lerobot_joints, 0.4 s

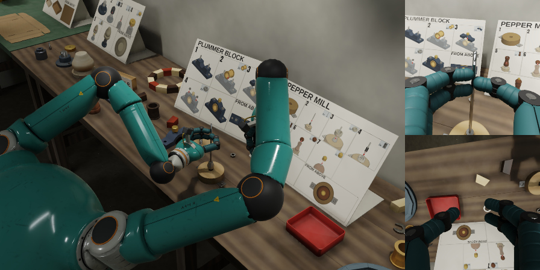R joints 142 81 -83 84 113 -112 -40, 504 -317 257, 0 0 -100, 23 97 0, 34, tips 0 -27 144, 12 25 146, -12 25 146. L joints 147 19 -114 106 -144 100 45, 584 -68 169, 100 9 -3, 9 -100 1, 0, tips 0 9 130, 12 -7 131, -12 -7 131. Torso joints 377. Base. Camera -238 -769 930, 61 54 -58, 66 -75 -1
{"right_j1.pos": 141.5, "right_j2.pos": 81.3, "right_j3.pos": -82.9, "right_j4.pos": 83.9, "right_j5.pos": 113.1, "right_j6.pos": -112.3, "right_j7.pos": -39.8, "right_grip.pos": 27, "right_thumb_x.pos": 0.0, "right_thumb_y.pos": -26.9, "right_thumb_z.pos": 144.5, "right_index_x.pos": 11.5, "right_index_y.pos": 24.7, "right_index_z.pos": 145.9, "right_middle_x.pos": -11.5, "right_middle_y.pos": 24.7, "right_middle_z.pos": 145.9, "left_j1.pos": 147.5, "left_j2.pos": 19.3, "left_j3.pos": -114.0, "left_j4.pos": 106.1, "left_j5.pos": -144.0, "left_j6.pos": 99.9, "left_j7.pos": 44.6, "left_grip.pos": 0, "left_thumb_x.pos": 0.0, "left_thumb_y.pos": 9.5, "left_thumb_z.pos": 129.7, "left_index_x.pos": 11.5, "left_index_y.pos": -6.9, "left_index_z.pos": 130.8, "left_middle_x.pos": -11.5, "left_middle_y.pos": -6.9, "left_middle_z.pos": 130.9, "t1.pos": 377.1, "forward.pos": 0.0, "left.pos": 0.0, "turn_left.pos": 0.0}

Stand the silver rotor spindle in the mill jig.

{"right_j1.pos": 141.5, "right_j2.pos": 81.3, "right_j3.pos": -82.9, "right_j4.pos": 83.9, "right_j5.pos": 113.1, "right_j6.pos": -112.3, "right_j7.pos": -39.7, "right_grip.pos": 34, "right_thumb_x.pos": 0.0, "right_thumb_y.pos": -30.7, "right_thumb_z.pos": 145.7, "right_index_x.pos": 11.5, "right_index_y.pos": 29.0, "right_index_z.pos": 146.7, "right_middle_x.pos": -11.5, "right_middle_y.pos": 29.0, "right_middle_z.pos": 146.7, "left_j1.pos": 147.3, "left_j2.pos": 19.3, "left_j3.pos": -114.2, "left_j4.pos": 106.2, "left_j5.pos": -144.4, "left_j6.pos": 99.6, "left_j7.pos": 44.7, "left_grip.pos": 0, "left_thumb_x.pos": 0.0, "left_thumb_y.pos": 4.5, "left_thumb_z.pos": 127.0, "left_index_x.pos": 11.5, "left_index_y.pos": -2.3, "left_index_z.pos": 128.4, "left_middle_x.pos": -11.5, "left_middle_y.pos": -2.4, "left_middle_z.pos": 128.6, "t1.pos": 377.2, "forward.pos": 0.0, "left.pos": 0.0, "turn_left.pos": 0.0}
